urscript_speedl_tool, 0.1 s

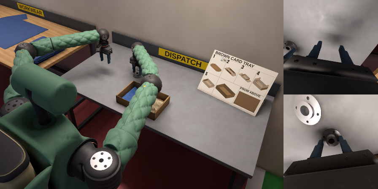R -16 1022 1439, 0 100 0, 79 0 -62, 51. L -254 933 1460, 0 100 0, -83 0 55, 57. Base. Camera 1054, 1 65 76, 100 -2 0

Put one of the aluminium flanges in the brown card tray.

speedl(in_tool([0.003, 0.004, 0.028, 0.00, 0.00, 0.00]), a=5) # right
rq_move(136) # right
speedl(in_tool([0.000, 0.000, 0.000, 0.00, 0.00, 0.00]), a=5) # left
rq_move(124) # left
set_base([0.000, 0.000, 0.00])
